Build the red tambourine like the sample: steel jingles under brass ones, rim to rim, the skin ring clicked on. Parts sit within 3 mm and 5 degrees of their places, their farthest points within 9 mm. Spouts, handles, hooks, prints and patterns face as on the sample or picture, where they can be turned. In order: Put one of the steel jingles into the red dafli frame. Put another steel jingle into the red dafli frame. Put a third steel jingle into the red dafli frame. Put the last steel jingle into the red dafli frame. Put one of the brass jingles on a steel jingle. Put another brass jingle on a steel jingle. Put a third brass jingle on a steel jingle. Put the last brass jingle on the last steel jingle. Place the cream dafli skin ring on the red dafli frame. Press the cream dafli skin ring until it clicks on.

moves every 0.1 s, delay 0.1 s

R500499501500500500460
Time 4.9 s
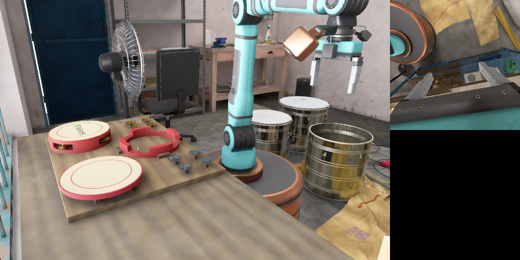C521 R599548452500600500550500414110

R497500502500500500460
R490501502500499500460
R477504503500497500472
R461506503500495500500
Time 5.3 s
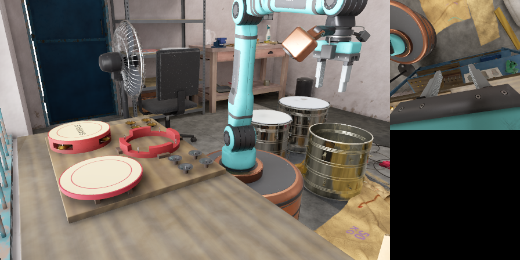C521 R597549452500600500551500414055

R446509503500494500500
R436511504499493500500
R431513504499493500500
R429514505499492501500
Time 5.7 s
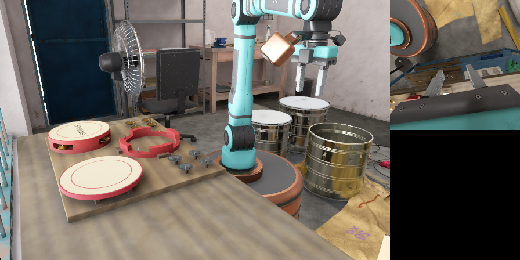C521 R580552452501600500556500417055

R428513505500492501500
R428513504500492501500
R427513504500492501500
R427514504500492501500
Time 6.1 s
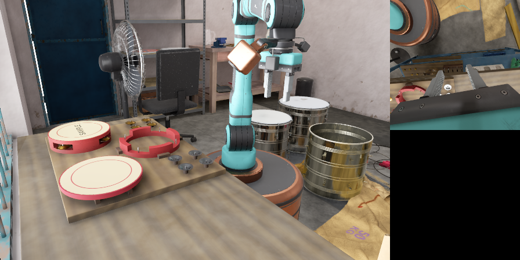C521 R558557453501600500563500423055

R427514505500492501500
R428514505500492501500
R428514504500492501500
R428515504499492501500
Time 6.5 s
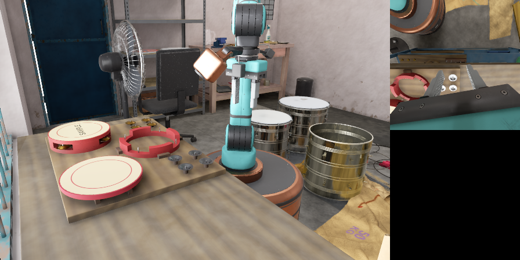C521 R532562454501600500571500429055

R429517504499492501500
R430521504499492501500
R438525504500493501500
R448529503500494501500
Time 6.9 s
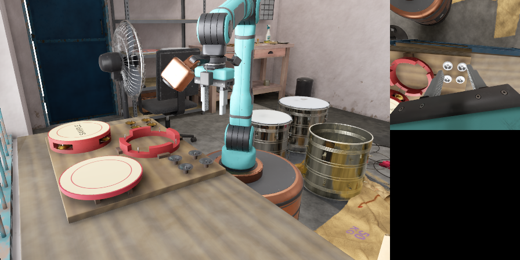C521 R512567455501600500576499435055

R464528503500495501500
R479526502500496501500
R490520502500497501500
R497513501
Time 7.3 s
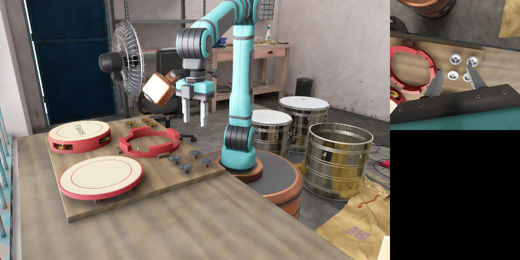C521 R500577456501600500580499440055

R499507501
hold
hold
hold
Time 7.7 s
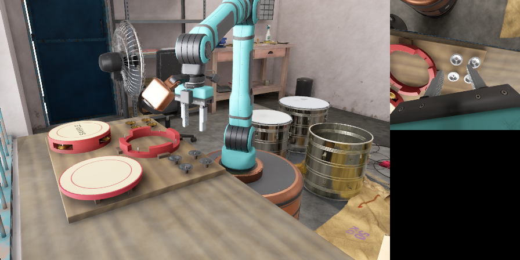C521 R500580456500600500580500440055

hold
hold
hold
R501498502
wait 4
R501504501
R501511501
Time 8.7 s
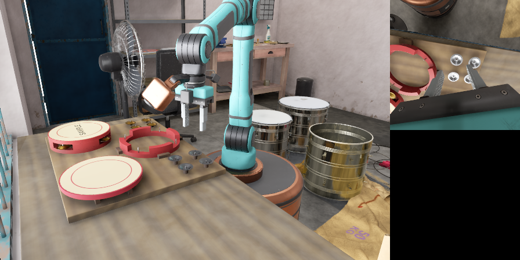C521 R500580456500600500580500440055

R502522500
R502531499
R502537499
R502539499
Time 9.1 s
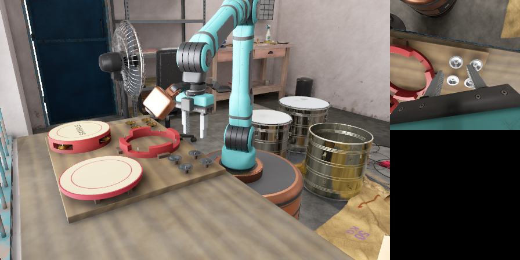C521 R501588455500600500580500440055

R502535499
R502529500
R501521501
R500515501
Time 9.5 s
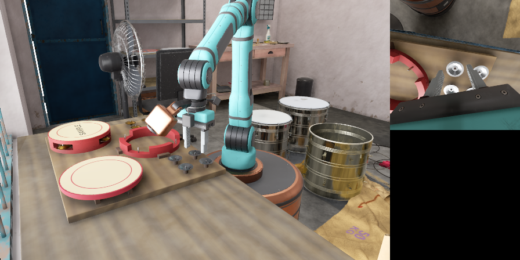C521 R501599455500600500580500440055

R500508501
hold
hold
R501499501500500500486
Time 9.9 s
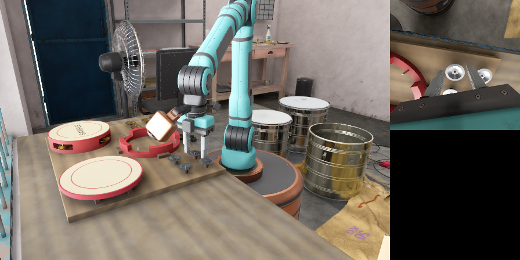C521 R501601455500600500580500440055

hold
hold
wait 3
R500494501
R500488502
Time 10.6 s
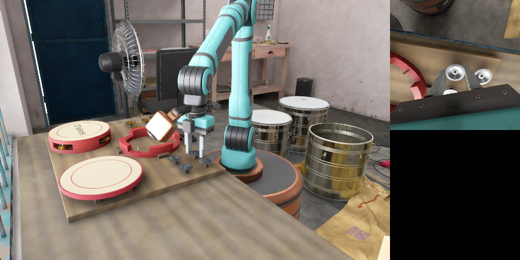C521 R501601455500600500580500440043

R499476503
R496468507
R486467519500501500500
R476474532
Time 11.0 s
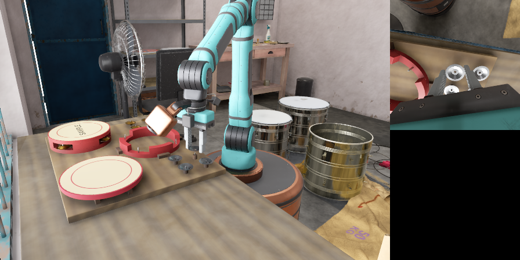C521 R500595455500600500580500440043

R468484542
R466492545
R469500541500500501500
R474504535
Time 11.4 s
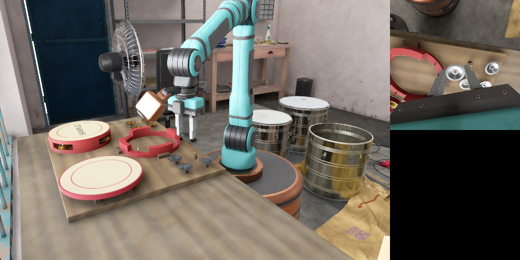C521 R492590466501600500580500439043

R481508525
R488510517
R494510509
R498507504
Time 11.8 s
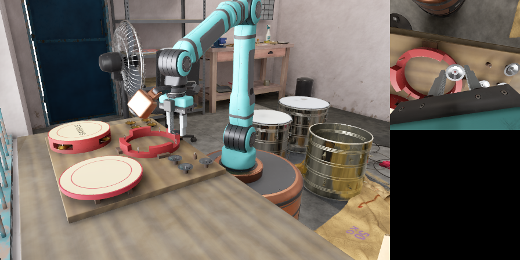C521 R485592475500600500580500440043

R500504502
hold
hold
hold
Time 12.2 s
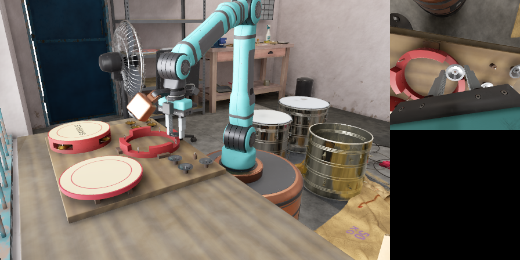C521 R484594476500600500580500440043

R501502501
R501505501
R501509501
R501511501
R501512501
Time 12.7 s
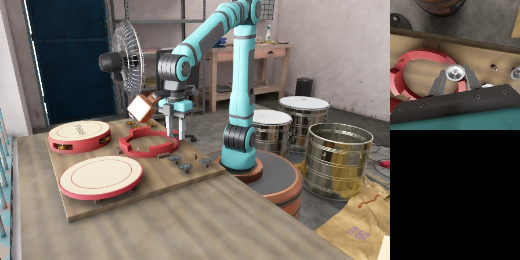C521 R484596476500600500580500440043

R500512501
R500511501
R500509501500500500512
R501506501
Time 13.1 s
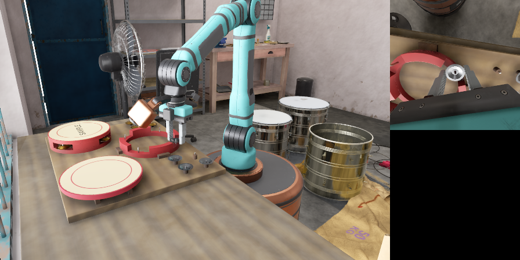C521 R484600476500600500580500440043

hold
hold
hold
hold
R500493501
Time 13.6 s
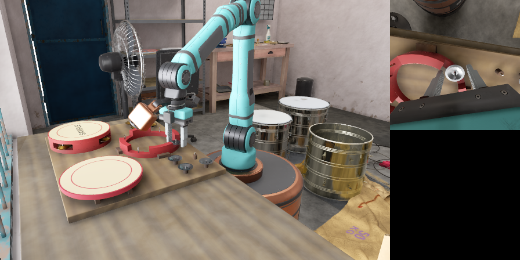C521 R484602476500600500580501440055

R500486500
R500473496
R501465490
R501468473
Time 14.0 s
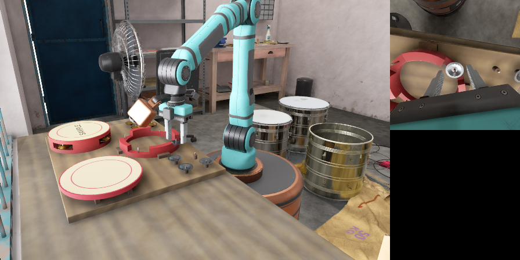C521 R484596475500600500580501440055

R502477456
R502489442
R502498438
R502503444499500499500
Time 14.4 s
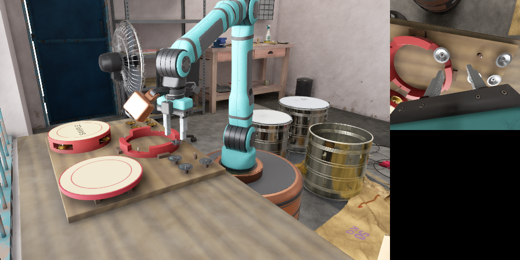C521 R485590459499600501580501440055

R502507453
R502510467
R502512480
R501510490
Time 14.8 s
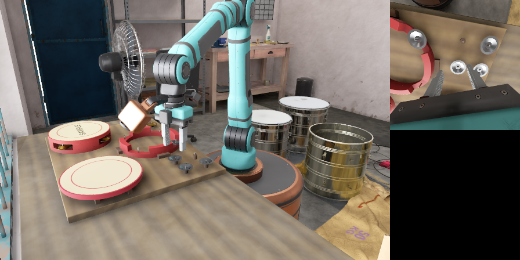C521 R485593446500600500580500440055

R500507497
hold
R500501501
hold
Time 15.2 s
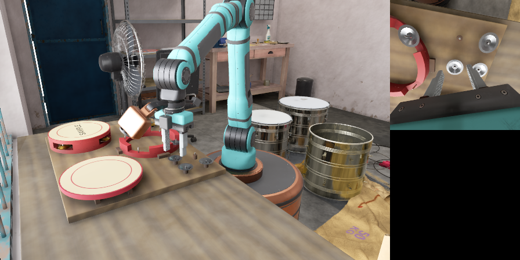C521 R485595445500600500580500440055

hold
R501503501
R501507501
R501513501501499501500
R500515501
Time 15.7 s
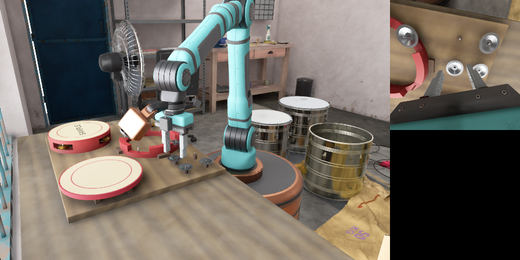C521 R486597445500600500580500440055

R500514501
R500511501500500500500
hold
hold
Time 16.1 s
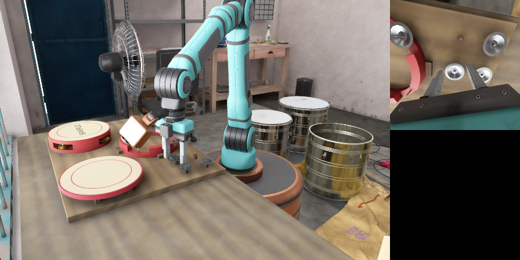C521 R485602445500600501580501440055

hold
R500499502499500500485
hold
hold
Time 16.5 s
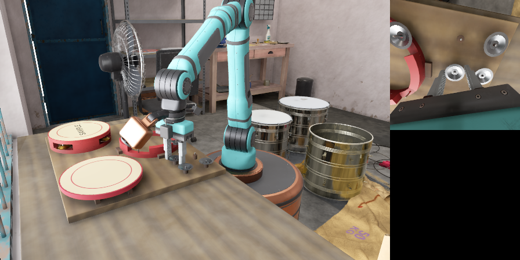C521 R485602445500600500580500440042

R501499501500500500500
hold
hold
hold
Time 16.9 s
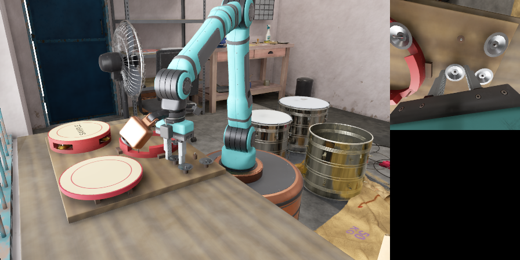C521 R486602445500600500580500440043

R500493501
R500486501
R497473503
R493464508
R480465519
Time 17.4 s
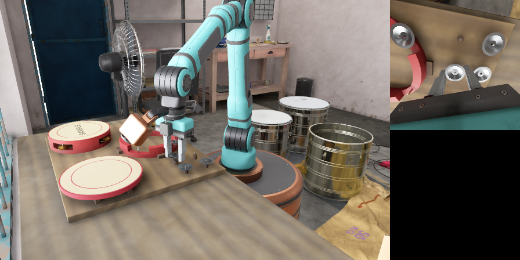C521 R485598445500600500580500440043

R467473531
R456485540
R451493545
R449498546
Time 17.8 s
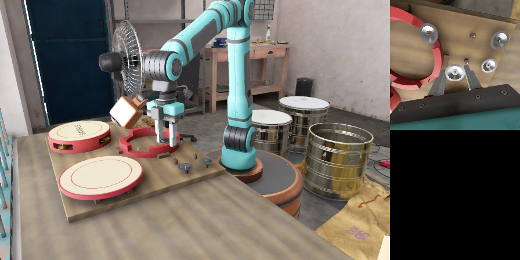C521 R475590454500600500580500440043

R449500546
R449499546
R449499546
R450499546
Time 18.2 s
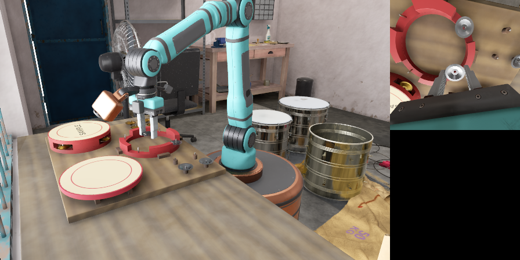C521 R461590467500600500580500440043

R451500544
R456501540
R463504534
R473508525
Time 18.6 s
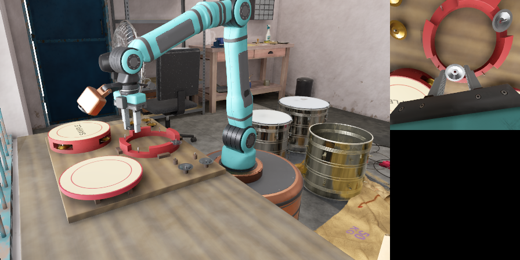C521 R445590481500600500580499440043

R483511516
R492510508
R497507504
hold
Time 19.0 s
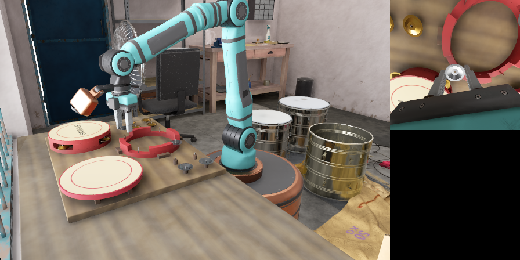C521 R437594487500600500580500440043

R500501501
hold
R500500500500501500500
hold
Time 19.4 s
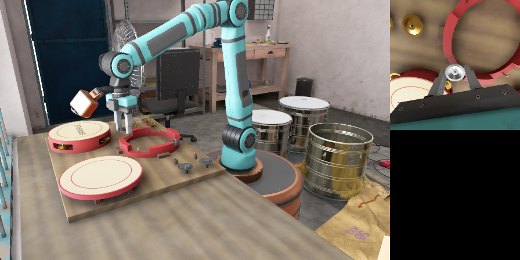C521 R437594487500600500580500440043

hold
hold
R502501501
R503504501
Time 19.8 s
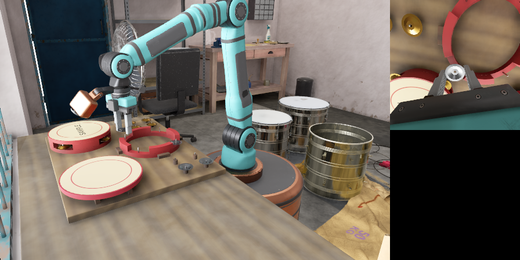C521 R437595487500600500580500439043

R503508501
R502511501
R501513501
R501513501
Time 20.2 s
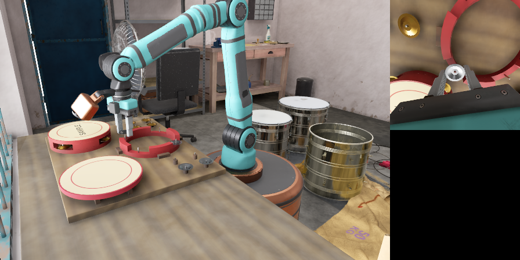C521 R438597487500600500580500439043

R500512501
R501509501500500500512
R501506501
hold
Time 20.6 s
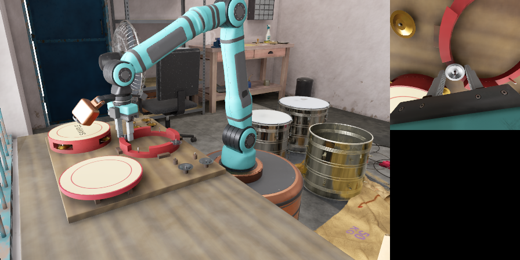C521 R438601487500600500580500439054

hold
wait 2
R500493501
R501485500
R504471497499504500500
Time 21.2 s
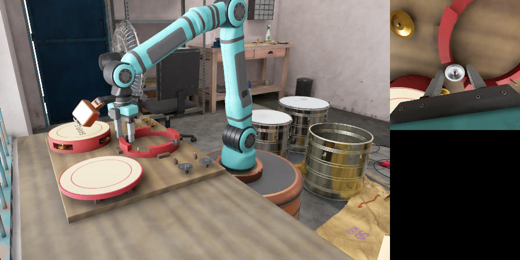C521 R438602487500600500580500439055

R511463491499508500500
R523465478500513500500
R536476465500516500500
R545489455500517500500
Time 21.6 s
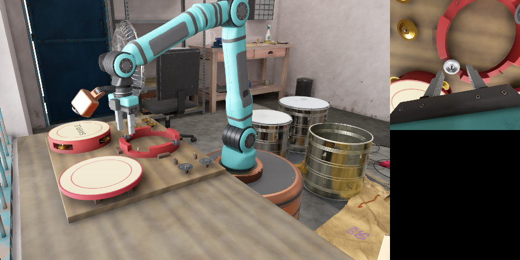C521 R442591484500600500574500433055

R549496451500518500500
R551499451500518500500
R551500451500518500500
R552500451499517500500
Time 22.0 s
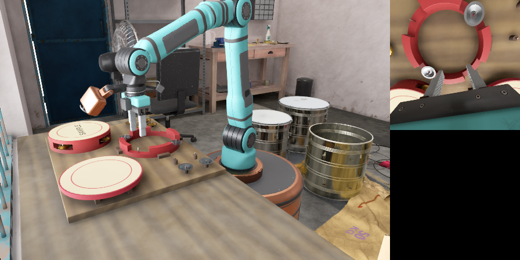C521 R457590468500600500559500419055

R551500451499517500500
R551500451499517500500
R551500451499518499500
R550500452499518499500
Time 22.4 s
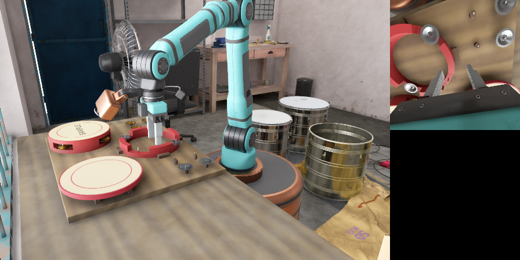C521 R471590454499600500545500411055

R549500453499517499500
R544503458500515499500
R538505464500513500500
R527509474500510500500
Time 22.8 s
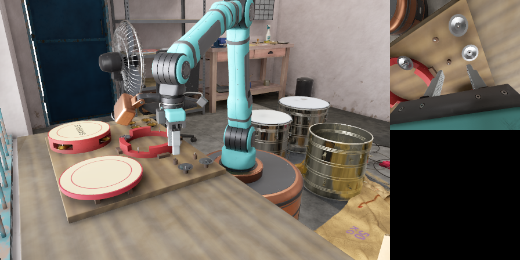C521 R487591439500600500527500404055

R518511484499508500500
R509511492
R504507498
hold
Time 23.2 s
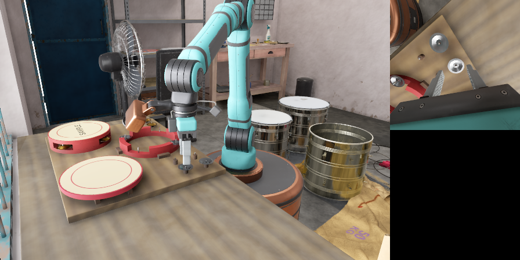C521 R494594432499600500517500401055

R500501501
hold
hold
hold
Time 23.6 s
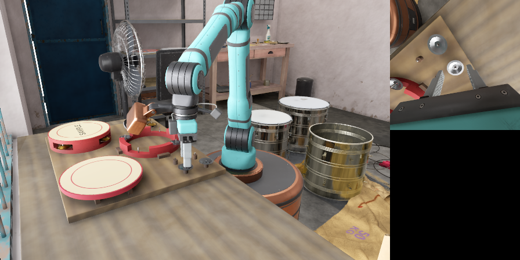C521 R494596432500600500516500401055

hold
R500502501
R500506500501500499500
R500511500
R500514500
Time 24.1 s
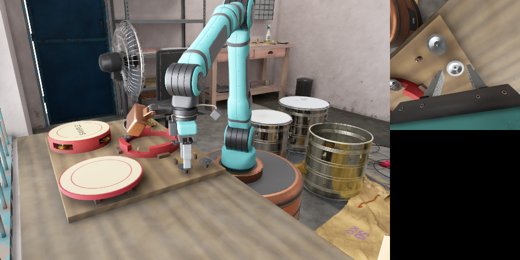C521 R494597431500600500516500401055

R500513501
R501510501
R501505501
hold
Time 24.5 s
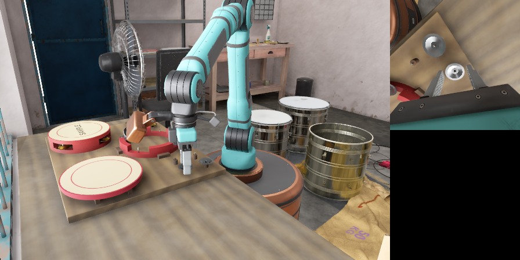C521 R494601431501600501516500401055

R500500501
R500499501500501500486
hold
hold
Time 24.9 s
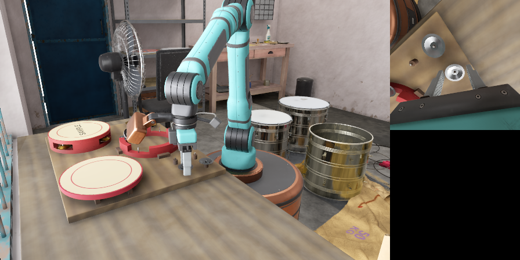C521 R494602431501600501516501401043

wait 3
R500492501
R499484502
R495471505
R488462510
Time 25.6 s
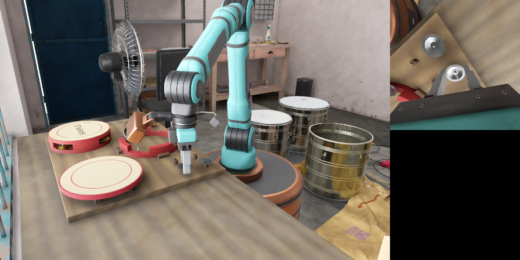C521 R494601431501600501515501401043

R473466520499500501500
R458476530
R446488538
R441495541
